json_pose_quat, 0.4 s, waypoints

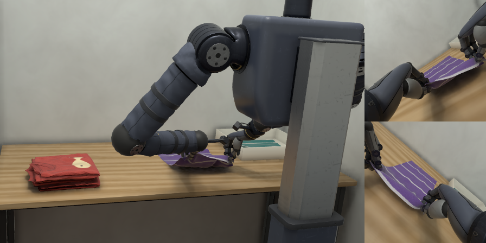R 505 -75 67, 12 11 -99, 97 20 14, 0, tips 16 46 123, 21 59 125, 4 56 125, -12 54 122, -28 56 110. L 490 100 89, 50 -14 -85, -86 6 -51, 0, tips 16 -37 125, 22 -50 126, 4 -49 126, -12 -47 122, -28 -49 109. Base. Camera -979 650 610, 92 -32 -24, -31 -95 7
{"right": {"position": [0.505, -0.075, 0.067], "rotation": [0.010, 0.627, 0.775, 0.082], "gripper": 0.000, "thumb": [0.016, 0.046, 0.123], "index": [0.021, 0.059, 0.125], "middle": [0.004, 0.056, 0.125], "ring": [-0.012, 0.054, 0.122], "little": [-0.028, 0.056, 0.110]}, "left": {"position": [0.490, 0.100, 0.089], "rotation": [0.144, -0.646, 0.714, -0.228], "gripper": 0.000, "thumb": [0.016, -0.037, 0.125], "index": [0.022, -0.050, 0.126], "middle": [0.004, -0.049, 0.126], "ring": [-0.012, -0.047, 0.122], "little": [-0.028, -0.049, 0.109]}, "base": [0.000, 0.000, 0.000]}

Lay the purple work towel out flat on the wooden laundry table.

{"right": {"position": [0.474, -0.075, 0.043], "rotation": [-0.011, 0.629, 0.775, 0.058], "thumb": [0.016, 0.056, 0.119], "index": [0.021, 0.054, 0.124], "middle": [0.004, 0.053, 0.124]}, "left": {"position": [0.457, 0.100, 0.064], "rotation": [0.150, -0.644, 0.713, -0.235], "thumb": [0.017, -0.053, 0.120], "index": [0.020, -0.039, 0.122], "middle": [0.004, -0.044, 0.123]}}
